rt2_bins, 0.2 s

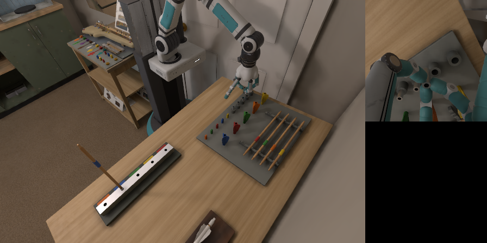R 566 92 65, 0 0 -100, 99 10 0, 8, tips 0 -11 133, 106 -34 135, 7 10 133, -7 10 132, -106 -34 135. Base. Camera 977 -563 718, -55 34 -76, 63 77 -11

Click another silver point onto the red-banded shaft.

0 98 119 128 128 128 130 255 128 128 128 126 129 130 128 128 128 128 128 128 130 129 129 128 128 128
